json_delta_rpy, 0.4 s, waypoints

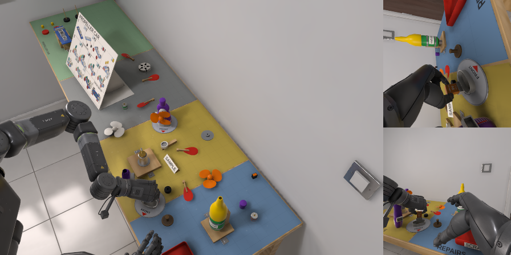R 422 -7 133, 13 81 -57, 77 28 58, 96, tips 15 -12 123, 21 106 124, 4 106 125, -13 107 122, -28 104 102. L 464 230 52, 33 59 -74, -88 48 -1, 10, tips 14 -29 124, 15 -64 125, 7 -45 63, -10 -43 56, -22 -42 51. Base. Camera 546 -400 1168, 7 64 -77, 99 -10 0

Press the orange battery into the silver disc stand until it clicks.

{"right": {"position": {"x": 0.2, "y": 0.0, "z": -0.1}, "thumb": {"thumb_x": 0.0, "thumb_y": 0.1, "thumb_z": 0.0}}, "left": {"position": {"x": -2.9, "y": 2.9, "z": -14.9}, "rotation": {"roll": 0.0, "pitch": 0.3, "yaw": 0.1}, "grip": 0.00, "thumb": {"thumb_x": 6.4, "thumb_y": -31.6, "thumb_z": -13.1}, "index": {"index_x": 5.6, "index_y": 30.6, "index_z": -13.7}, "middle": {"middle_x": 0.0, "middle_y": 0.0, "middle_z": 0.2}, "ring": {"ring_x": -0.1, "ring_y": -0.3, "ring_z": -0.3}, "little": {"little_x": 0.6, "little_y": 0.4, "little_z": 0.0}}, "base": {"forward": 0.0, "left": 0.1, "turn_left": 0.0}}
